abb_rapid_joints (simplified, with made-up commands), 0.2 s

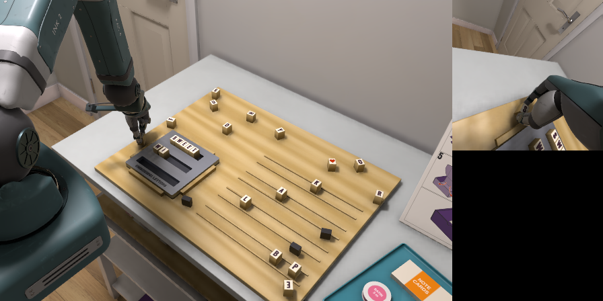R joints -35 61 108 -21 0, 476 306 848, -7 -4 -100, 82 56 -8, 8, tips 15 31 125, 16 64 126, 6 44 71. Torso joints 791. Base. Camera -41 -484 1627, 54 50 -68, 67 -74 -1
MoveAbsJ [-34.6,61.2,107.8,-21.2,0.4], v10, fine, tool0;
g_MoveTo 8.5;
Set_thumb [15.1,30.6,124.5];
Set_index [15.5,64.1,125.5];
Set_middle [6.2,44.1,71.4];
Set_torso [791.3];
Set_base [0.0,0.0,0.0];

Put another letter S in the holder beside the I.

MoveAbsJ [-34.4,57.5,109.8,-19.1,0.8], v150, fine, tool0;
g_MoveTo 0.0;
Set_thumb [15.2,36.3,123.8];
Set_index [16.1,58.6,124.7];
Set_middle [6.2,44.1,68.4];
